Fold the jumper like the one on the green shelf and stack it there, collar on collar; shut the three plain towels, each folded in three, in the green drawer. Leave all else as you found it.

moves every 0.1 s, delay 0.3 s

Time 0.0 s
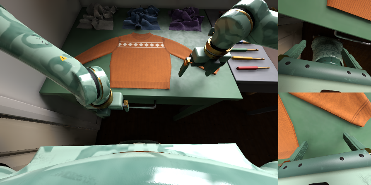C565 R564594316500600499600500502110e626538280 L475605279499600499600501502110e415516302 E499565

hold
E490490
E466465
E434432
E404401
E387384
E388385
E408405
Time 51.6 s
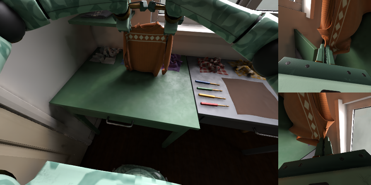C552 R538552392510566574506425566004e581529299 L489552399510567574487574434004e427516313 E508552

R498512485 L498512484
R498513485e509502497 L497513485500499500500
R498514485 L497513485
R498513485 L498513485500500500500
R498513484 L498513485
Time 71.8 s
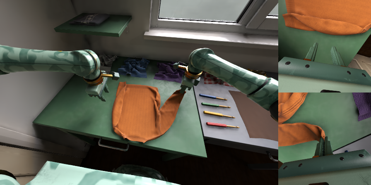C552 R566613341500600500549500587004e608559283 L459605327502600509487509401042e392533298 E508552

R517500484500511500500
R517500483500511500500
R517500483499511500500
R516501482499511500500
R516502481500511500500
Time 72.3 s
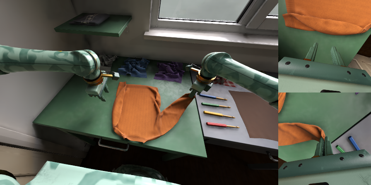C552 R577613332500600500566500575003e619557275 L459605327502600509487509401042e392533298 E508552

R515502482500510500500
R512501485500508500500
R508501489499506500500
R504501494499504500500
hold
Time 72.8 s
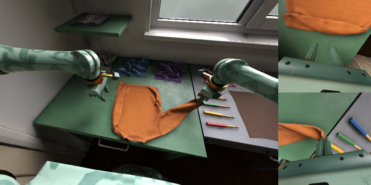C552 R585614323500600500580500560003e627555265 L459605327502600509487509401042e392533299 E508552

hold
hold
hold
R499493501
R498486502
R495479503501501500500
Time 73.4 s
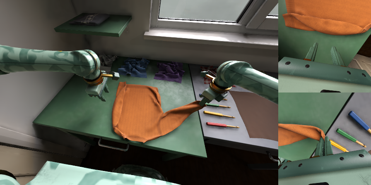C552 R587614321500600499583501556003e628555262 L459605327501600509487509401042e392533298 E508552

R493474503
R491472503500501500500
R490473504500502500500
R489474504
R488474502500502500500
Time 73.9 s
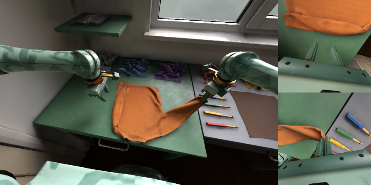C552 R584605323500600500583500556003e628551264 L459605327501600509487509401042e392533298 E508552

R486475501500503500500
R485476502500504500500
R483476502500504500500
R481477502500504500500
R480478502500504501500
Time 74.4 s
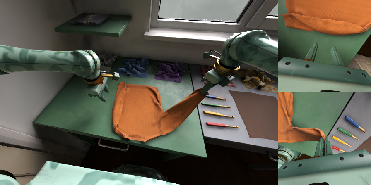C552 R577590325500600501586500551003e625542270 L459605327501600509487509401042e392533299 E508552

R480478502500504501500
R479480502500504500500
R477481503500505500500
R476483503500505500500
R477484502500504500500
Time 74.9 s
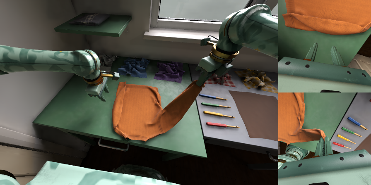C552 R568579326500600501589500545003e621535276 L459605327501600509487509401042e392533298 E508552

R476484502500504501500
R474484503500504501500
R473486504500504500500
R473487503500504500500
R473489503500504500500e479491512
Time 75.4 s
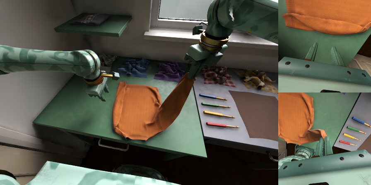C552 R553569328500600501593500537003e611525284 L459605327501600509487509401042e392533299 E508552

R473492503500504501500e479495512
R472495503500505501500
R472497503500505500500
R472499503500505500500
R471499503501505500500
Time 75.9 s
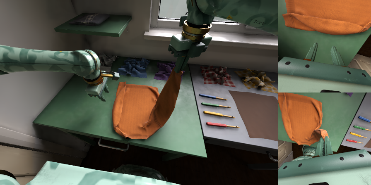C552 R538564330500600500596500529003e599520290 L459605327501600509487509401042e392533298 E508552

R471499504501505501500
R472499504500505501500
R471500503500505500500
R471500503500505500500
R472501503501505500500
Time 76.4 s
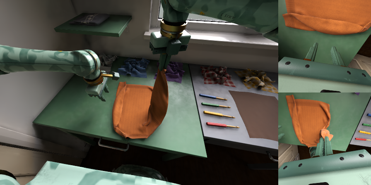C552 R525564332500600500598500520003e588518294 L459605327501600509487509401042e392533299 E508552

R473502503501504501500
R473505503500504501500e476506505
R473509503500504500500
R473511503501504500500
R474512503501504500500
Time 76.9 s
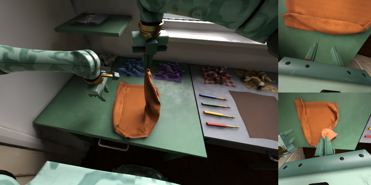C552 R510565334500600500599500512003e574516298 L459605327501600509487509401042e392533299 E508552

R479510502500503501500
R485507501500502501500
R493504501
R498501500
hold
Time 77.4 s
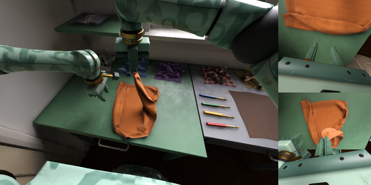C552 R497571335500600500600500505003e561520299 L459605327501600509487509401042e392533298 E508552

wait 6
R500500500
R499503502500502500500
R498508505500504500500
R497513509500505500500
R496516511500506500500
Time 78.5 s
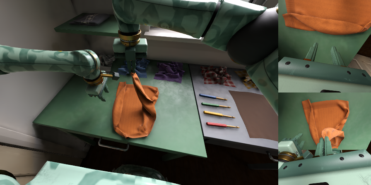C552 R496572336500600500600500505003e559521299 L459605327502600509487509401042e392533298 E508552

R495518512501507500500
R494518511501507500500
R494518510500506500500
R494518510500506500500
R494518509501507500500
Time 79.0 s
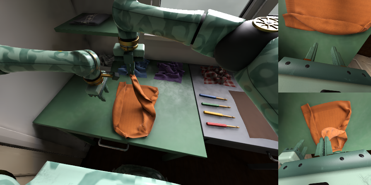C552 R494579341500600500600500495003e554525300 L459605327501600509487509401042e392533298 E508552

R494518508501507500500
R494519508501507500500
R492519508500507500500
R493519507500506500500
R493519506501506500500
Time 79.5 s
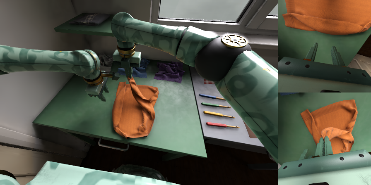C552 R490589346500600500598500482003e546532299 L459605327501600509487509401042e392533298 E508552

R495515505501506500500
R497511503501504500500
R499505502501502500500e496508498
hold
hold
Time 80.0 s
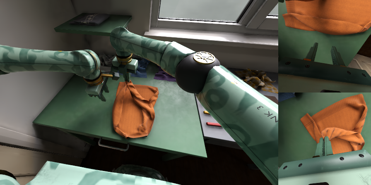C552 R487599350500600500596500471003e536539297 L459605327501600509487509401042e392533298 E508552

hold
hold
hold
R502495495500497500500
R506489491500494500500
R513483487500492500500
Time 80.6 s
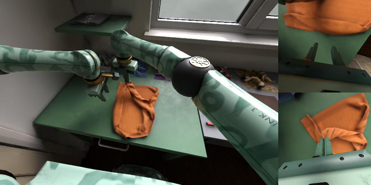C552 R486601350501600501595500469003e535541296 L459605327502600509487509401042e392533298 E508552

R519479484499490500500
R521479482499489500500
R522481482499488500500
R522485484499488500500
R523488485499488500500
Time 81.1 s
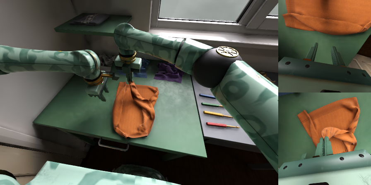C552 R492594344500600501598500482003e548537300 L459605327502600509487509401042e392533298 E508552

R525492485499489500500
R525496486499490500500
R526499487499491500500
R527501488499492500500
R529502488499493499500
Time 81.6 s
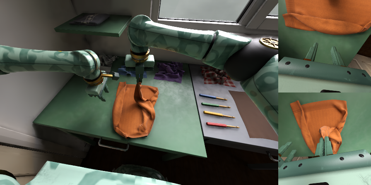C552 R505587336500600501600500503003e567534301 L459605327502600509487509401042e392533298 E508552

R530502488500493499500
R530503489500493500500
R530504489499493500500
R531505489499492499500
R531505490500492499500
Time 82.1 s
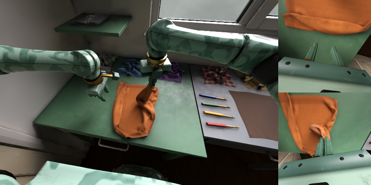C552 R520588330500600501598500518003e584534299 L459605327502600509487509401042e392533298 E508552

R530505491500493499500
R530506491499493500500
R529506492499494500500
R529506492500495500500
R528508492500496499500
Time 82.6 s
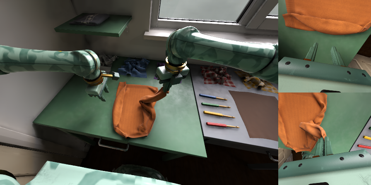C552 R536591325500600500595500531003e599537293 L459605327502600509487509401042e392533298 E508552

R528511493500496499500
R527513493500497499500
R527514493500497500500e519514482
R527514494500497500500e517515482
R526515494500497499500
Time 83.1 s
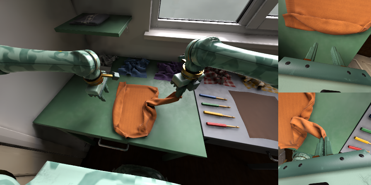C552 R551596321500600500592500539003e612541284 L459605327502600509487509401042e392533298 E508552

R526517494500497499500
R526517494500496500500
R526517495500496500500
R526517496500497500500
R526516496500498499500
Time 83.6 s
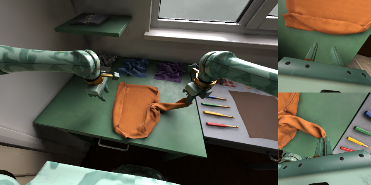C552 R565605318500600500590500545003e621548274 L459605327502600509487509401042e392533298 E508552

R525516497500498499500
R525517498500498500500
R524517499
R520514499500499500500
R514510500
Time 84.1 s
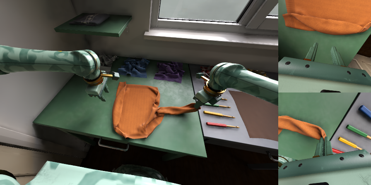C552 R580615316500600499587500550003e629553263 L459605327502600509487509401042e392533298 E508552

R507505500
hold
R500499499
hold
hold
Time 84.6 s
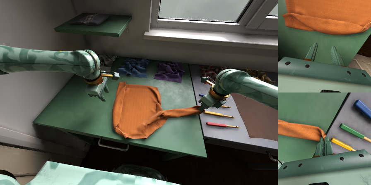C552 R587620316500600499586501550003e630555259 L459605327501600509487509401042e392533298 E508552

hold
L508500496499497500500
L517500492499494500500
L527499488499491500500
L534500484498489499497
L538500483497487499500
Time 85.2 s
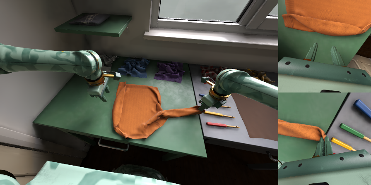C552 R587620316500600499586500550003e630555259 L461605326501600508490509401042e393533299 E508552

L538500483497487499500
L538500483497487499500
L537501483497487499500
L536501484497487499500
L536501484498488499497
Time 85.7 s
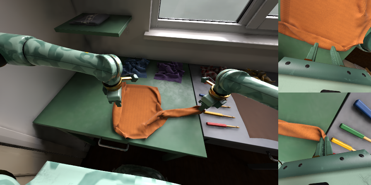C552 R587620316500600499586500550003e630555259 L480605318500600505512505401039e409530309 E508552

L536501484498488499500
L536502484498487499500
L536504485499488500500
L536507486499489500500
L536510486499489499500
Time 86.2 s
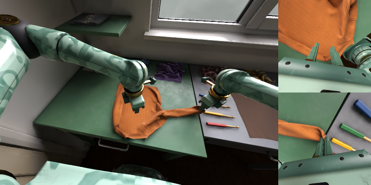C552 R587620316500600499586500550003e630555259 L500606310500600501535501406036e430528316 E508552

L535513486500488499500
L534516486500488499500
L533517487500489499500
L527514489500492499500
L519510492500494499500
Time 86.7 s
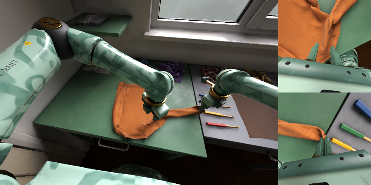C552 R587620316500600499586500550003e630555259 L521612302499600500557500418036e456530316 E508552

L509505496
hold
L500500500
hold
hold
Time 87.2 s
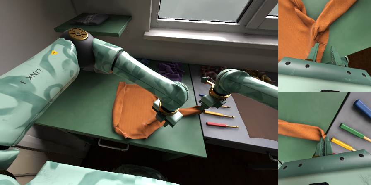C552 R587620316500600499586500550003e630555259 L530617299500600500565500424036e465533314 E508552

L500502500
L500505499
L500509499501500501500
L500511499
L500512499
L500512500
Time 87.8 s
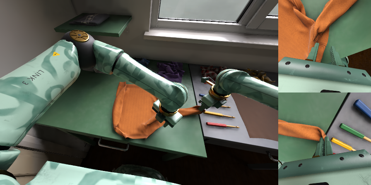C552 R587620316500600499586500550003e630555259 L530619298500600500565500424036e465534314 E508552

L500510500
L500507500
L500503499
hold
hold
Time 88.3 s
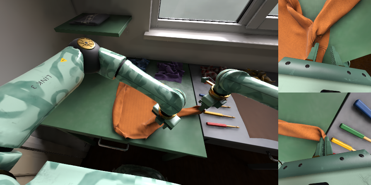C552 R587620316500600499586500550003e630555259 L530625298499600500565501424036e467539314 E508552

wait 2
L500500500
L500501500
L500502500
L500503499
L500503499
L499502500
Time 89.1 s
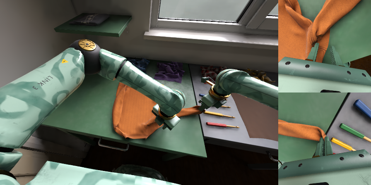C552 R587620316500600499586500550003e630555259 L530626298500600500564501424036e467539314 E508552

L499502500
L500502500
hold
hold
hold
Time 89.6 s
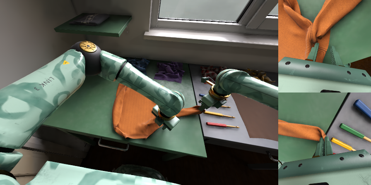C552 R587620316500600499586500550003e630555259 L530627298500600501564501424036e467541314 E508552

L499501500500500500496
L500502499
L500502499
hold
L500502499499500499496
hold
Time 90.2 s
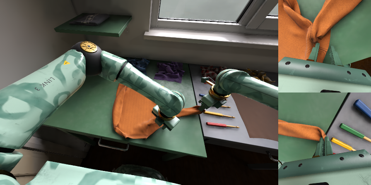C552 R587620316500600499586500550003e630555259 L530627299499600501565501424032e467541314 E508552

L500502499499500500496
hold
hold
L500502499500500499497
hold
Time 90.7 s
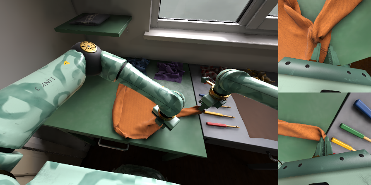C552 R587620316500600499586500550003e630555259 L530627299499600501565501424024e467541314 E508552

hold
L500502499499500500497
hold
hold
hold
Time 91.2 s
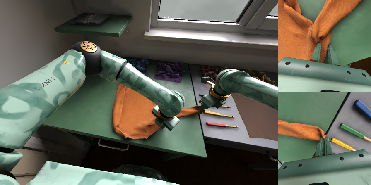C552 R587620316500600499586500550003e630555259 L530627299500600501565501424019e467541314 E508552

L500502499500500500497
hold
hold
hold
L500502498499500500496
hold
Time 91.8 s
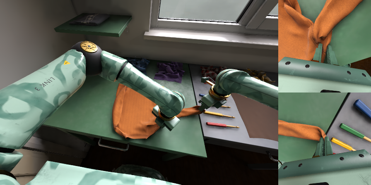C552 R587620316500600499586500550003e630555259 L530627299499600501565501424016e468541314 E508552

hold
hold
L500502499499500499494
L500502499499500499494
L500502499500500500495
hold
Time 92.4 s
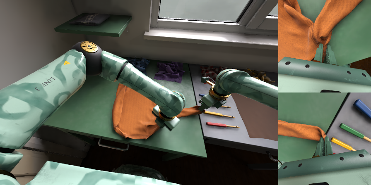C552 R587620316500600499586500550003e630555259 L530627298499600501565501424012e468541314 E508552

hold
L500502499
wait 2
R499497500 L500498497
R499493501 L501495496
R498489502 L502493494
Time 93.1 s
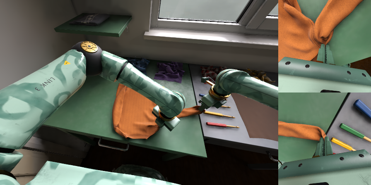C552 R587620316500600499586500550003e630555259 L530627298499600501565501424002e468541314 E508552

R497488503 L502492492499498500500
R497488504 L503494490499495500500
R498489504 L504497489500494500500
R498490504 L505498487500493500500
R498491505 L506498485499493499500
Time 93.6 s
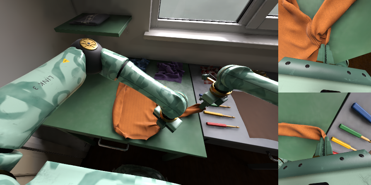C552 R586615317500600499586500550003e630553260 L531625295500600500566500425002e469539313 E508552

R497493506 L506499484499493499500
R497494506 L506499484499493500500
R498495505 L506499486499494500500
R499497504 L505500489500496499500
L502500494500498499500
